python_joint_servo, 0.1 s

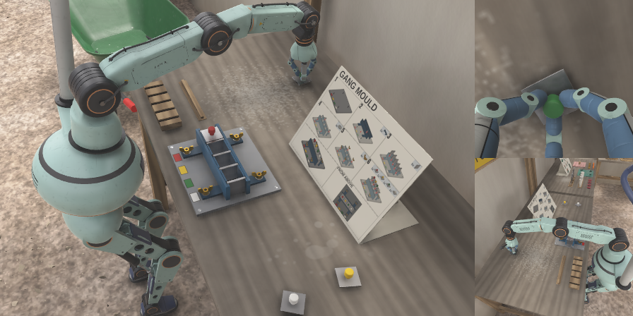R joints -7 65 29 3 71 60, 706 107 35, 10 8 -99, 59 -81 0, 16, tips 0 -17 146, 14 7 146, -14 8 146. Torso joints 256. Base. Camera -88 -1179 1076, 27 66 -70, 92 -38 0
arm.servo_j([-0.124, 1.128, 0.502, 0.049, 1.246, 1.045])
arm.gripper.move(0.016)
arm.move_thumb(0.000, -0.017, 0.146)
arm.move_index(0.014, 0.007, 0.146)
arm.move_middle(-0.014, 0.008, 0.146)
torso.move(0.256)
base.move(0.000, 0.000, 0.000)

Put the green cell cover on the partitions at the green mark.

arm.servo_j([-0.110, 1.005, 0.704, 0.056, 1.165, 1.026])
arm.gripper.move(0.001)
arm.move_thumb(0.000, -0.006, 0.141)
arm.move_index(0.000, 0.000, 0.138)
arm.move_middle(0.001, -0.001, 0.138)
